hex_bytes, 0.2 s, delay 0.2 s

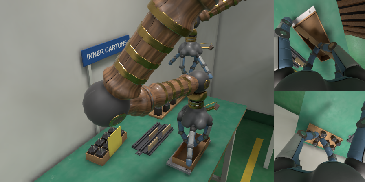R 273 489 1189, 0 100 0, -80 0 -60, 15, tips 0 -17 179, 146 0 157, 0 17 179, -146 0 157. L 207 624 743, 0 100 0, 95 0 -32, 0, tips 0 7 178, 116 0 177, 0 -8 178, -116 0 177. Camera 682, -2 45 89, 100 4 0

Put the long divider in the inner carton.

800800800800800800EB88008008008008008008008008008008008007F87FC8618087FA9A1FFF800800800800800800800800800800800800
